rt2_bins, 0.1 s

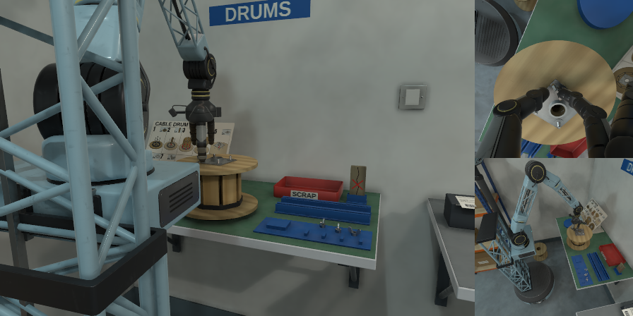R 648 83 1022, 5 2 -100, 93 37 6, 16, tips 0 -21 177, 30 124 157, 0 18 180, -30 125 157. Base. Camera -392 -371 1231, 93 30 -20, 30 -95 -1

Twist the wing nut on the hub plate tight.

0 128 128 128 128 128 128 255 128 128 128 128 128 128 128 128 128 128 128 128 128 128 128
